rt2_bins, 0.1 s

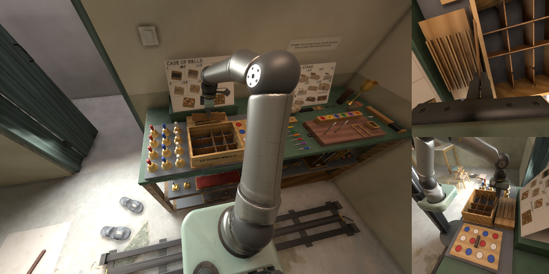R 579 13 187, 0 0 -100, -99 16 0, 2. Camera 7 136 703, 62 -12 -77, -18 -98 0

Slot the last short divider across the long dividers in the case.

0 123 130 128 128 127 114 255
